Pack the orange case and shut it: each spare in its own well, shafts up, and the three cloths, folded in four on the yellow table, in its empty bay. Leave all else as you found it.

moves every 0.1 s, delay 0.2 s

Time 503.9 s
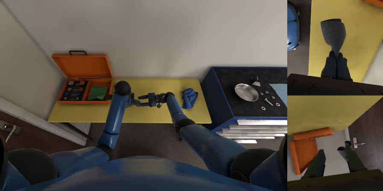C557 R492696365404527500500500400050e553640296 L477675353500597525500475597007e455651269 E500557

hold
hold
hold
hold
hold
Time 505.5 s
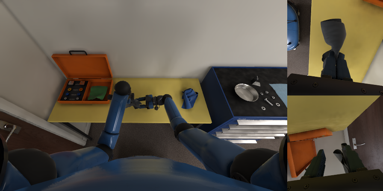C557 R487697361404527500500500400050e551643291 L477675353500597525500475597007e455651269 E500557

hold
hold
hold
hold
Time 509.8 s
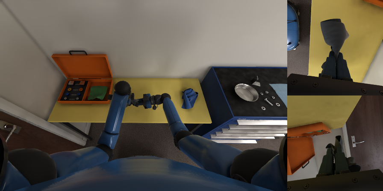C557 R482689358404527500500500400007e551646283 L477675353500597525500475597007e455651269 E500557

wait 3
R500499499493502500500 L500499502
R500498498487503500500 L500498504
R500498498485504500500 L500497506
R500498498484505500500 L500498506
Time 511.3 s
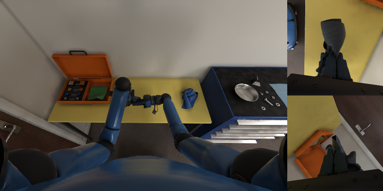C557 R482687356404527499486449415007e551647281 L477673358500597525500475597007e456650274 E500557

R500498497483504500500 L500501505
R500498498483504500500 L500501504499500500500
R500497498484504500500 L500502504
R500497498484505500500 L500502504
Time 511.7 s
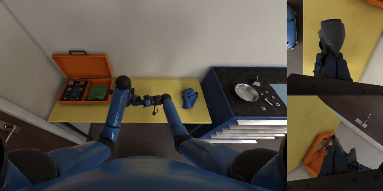C557 R483686355404527500481429432007e551648279 L477674361500597524500476597007e457649276 E500557

R500498497484505500500 L500502504
R500498497484505501500 L500503503499500500500
R500497498484504501500 L500503503
R500497498484504500500 L500503503
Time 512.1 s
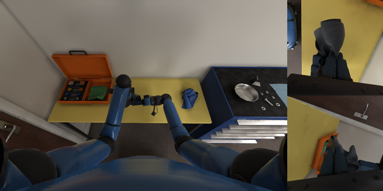C557 R483686354404527500477416450007e552649278 L477675362500597524500476597007e457648278 E500557

R500498498486504500500 L500503502
R500498498488504500500 L500503502
R500499499492502500500
hold
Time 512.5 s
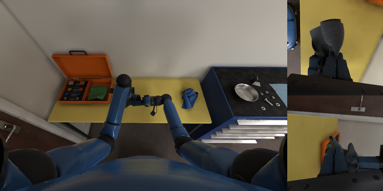C557 R482685353404526500474406476007e552649277 L477676364500597523500477597007e457648279 E500557

hold
hold
hold
hold
hold
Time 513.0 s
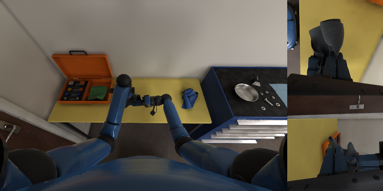C557 R482684353404526500474405483007e552649277 L477677364500597523500477597007e457648279 E500557

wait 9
L499500500499500500528
hold
L500499500
hold
hold
hold
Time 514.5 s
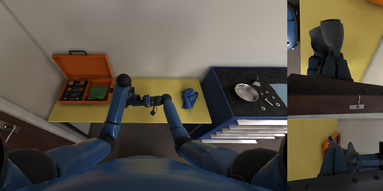C557 R482684353404526500474405483007e552649277 L477677364500598522500478598009e457648279 E500557

hold
hold
hold
L498495501502500500500
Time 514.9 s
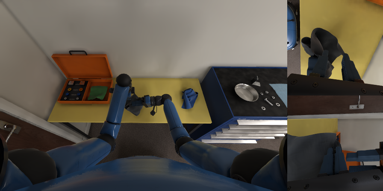C557 R482684353404526500474405483007e552649277 L477677364500598522500478598035e457648279 E500557

L496488502505500500500
L493483503507500500500
R500499499 L490481504509500500500
L485484504507500500500
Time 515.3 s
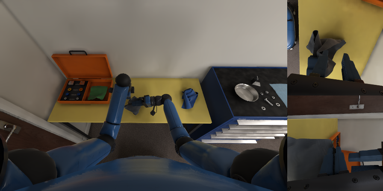C557 R482684353404526500474405483007e552649276 L476674365500597525500475597035e457648278 E500557

L480492503
R500499500496501500500 L476499502499500500500
R501497500490503500500 L474503503
R501496500485504500500 L473504503499500500500
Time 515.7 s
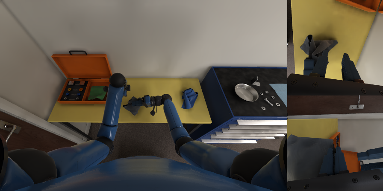C557 R482684353404526500474405483007e552649277 L469668367500594534500466594035e455649277 E500557

R501495499483505501500 L473504502499500501500
R501495499482505501500 L473504501499500501500
R501496499481505501500 L473504501499500500500
R501495499482505501500 L474505502498499500500
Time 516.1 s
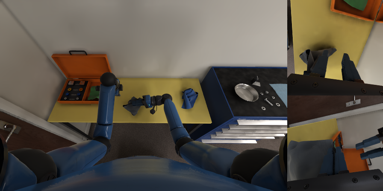C557 R483683352403526500474404505007e552649276 L458670368500595532500468595035e451649277 E500557

R501495499482504501500 L474505502498499500491
R501495499482504500500 L477509502497500500500
R501495499482505500500 L481514501495500500485
R501495499482505501500 L486516500494500501500
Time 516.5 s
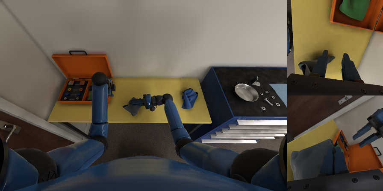C557 R483681352403525500477409533007e552650275 L446672368500596530499470596035e448649278 E500557

R501493499482505501500 L491515500494500501500
R501492499482504501500 L495509500496500500500
R501491499481504501500 L498503500
R501488499481504501500
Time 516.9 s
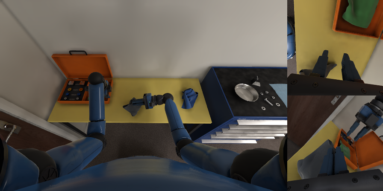C557 R484679352403524500480420556007e553650274 L440678369500597522500478597035e446647281 E500557

R501487499482504501500
R501486499482504502500 L500499499
R502485499482504502500
R502484500482504501500
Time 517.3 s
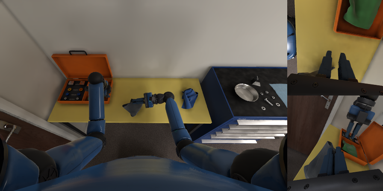C557 R484674351403523499485439578007e553650273 L439680369500598520500480598020e446647281 E500557

R501484500482504501500
R501484499481504502500
R501483499481504502500
R500482500485503502500
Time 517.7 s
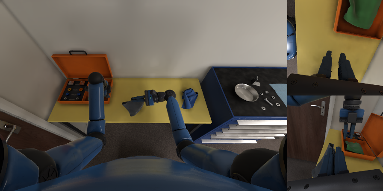C557 R485668351402521499491463592007e553650273 L439680369500598520500480598020e446647281 E500557

R500482500491502501500
R500481499495501501500
R500481499496501502500
R500481500497501502500
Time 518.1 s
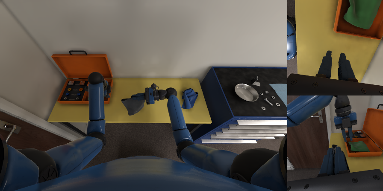C557 R485659351402519500497487599007e553650272 L439680369500598520500480598020e446647281 E500557

R500480500497501502500
R500480500497500502500
R500483500497500501500
R500489500
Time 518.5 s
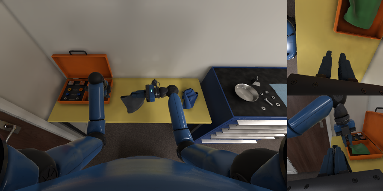C557 R485652351401517500499492600007e553650272 L439680369500598520500480598020e446647281 E500557

R500495500499500501500
hold
hold
hold
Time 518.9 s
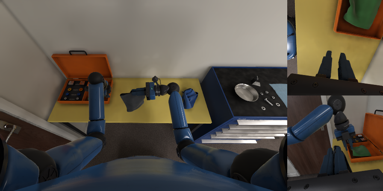C557 R485646351401515500499495600007e553650273 L439680369500598520500480598020e446647281 E500557

hold
hold
hold
hold
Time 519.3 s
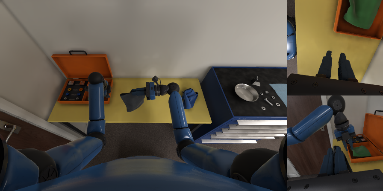C557 R485646351401515500499496600007e553650273 L439680369500598520500480598020e446647281 E500557

hold
hold
hold
hold
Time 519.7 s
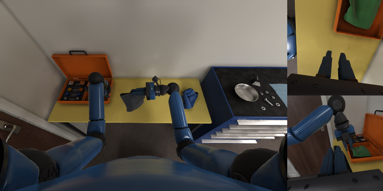C557 R485646351401515500499496600007e553650273 L439680369500598520500480598020e446647281 E500557

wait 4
L502502500498502495507
L505505500496504490515
L507506500495505487500
L507506500495505486513
L507506500495505485500
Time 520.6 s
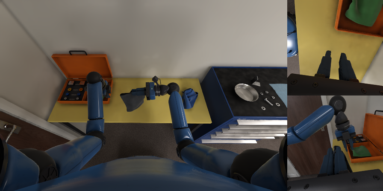C557 R485646351401515500499496600007e553650273 L440681369508598517501483599030e444647283 E500557

L507506499495505485508
L507506500496505485500
L507506500496506485509
L507505500495506485500
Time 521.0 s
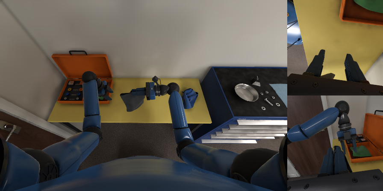C557 R485646351401515500499496600007e553650273 L443683369528596509505489599050e441644287 E500557

L507505499495505486508
L506504499495505486500
L506504499495505485509
L506504499495505485500
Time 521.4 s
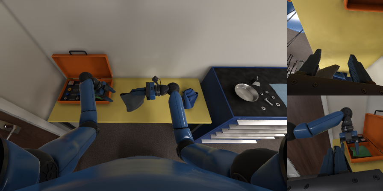C557 R485646351401515500499496600007e553650273 L446686368552586498513495599068e437641293 E500557

L505504500495505485508
L505504500495506486500
L505504500496505486505
L504503500497504489500
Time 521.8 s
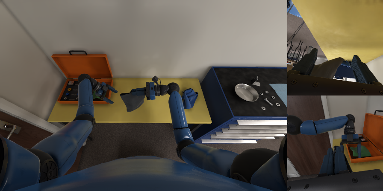C557 R485646351401515500499496600007e553650273 L449688368570570487520499598085e432635301 E500557

L503502499497503492500
L502501499498502494500
L501500499
hold
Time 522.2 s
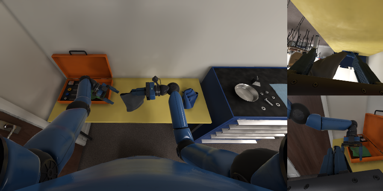C557 R485646351401515500499496600007e553650273 L451690368579557479526500596090e427623312 E500557

R500500499
hold
R500503500 L501497499499500499500
R500508500 L501492498499499496500
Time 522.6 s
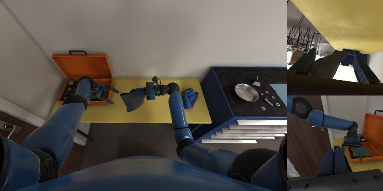C557 R485646351401515500499496600007e553650273 L451690368581554477527500596090e426619315 E500557

R500513500 L501488497498498494500
R500516499 L501487495498497493500
R500517499 L501486496498497494500
R500518500500500499500 L501487495498498494500
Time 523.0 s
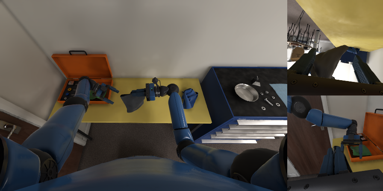C557 R485649351401515500499496600007e553650273 L451687367584549477526500597090e426621314 E500557

R500518500 L500490497499499495500
R500517500
R500516500
R501513500
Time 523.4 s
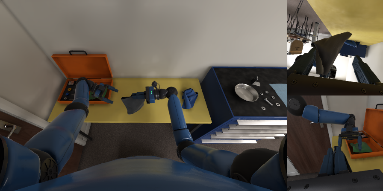C557 R485657351401515500499496600007e553650272 L452682366589542479523500597090e426626310 E500557

R501508499 L501499499
R500503499
hold
R500500500
